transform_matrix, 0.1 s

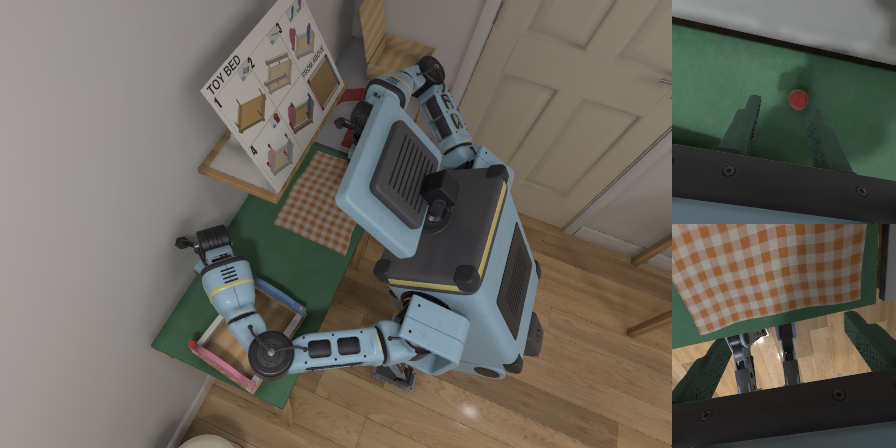R 398 -169 966, 0 0 -100, 0 -100 0, 110. L 660 255 840, 21 0 -98, -2 -100 0, 44. Base. Camera 206 596 1965, 15 -48 -86, -91 -40 6
right matrix: 1.000 -0.001 -0.001 0.398 -0.001 -1.000 -0.001 -0.169 -0.001 0.001 -1.000 0.966; gripper: 0.110
left matrix: 0.978 -0.018 0.207 0.660 -0.018 -1.000 0.000 0.255 0.207 -0.004 -0.978 0.840; gripper: 0.044
base: 0.000 0.000 0.000

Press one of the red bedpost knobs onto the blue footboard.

right matrix: 1.000 -0.001 0.000 0.398 -0.001 -1.000 0.000 -0.169 0.000 0.000 -1.000 0.966
left matrix: 0.978 -0.025 0.208 0.665 -0.025 -1.000 -0.002 0.240 0.208 -0.003 -0.978 0.832
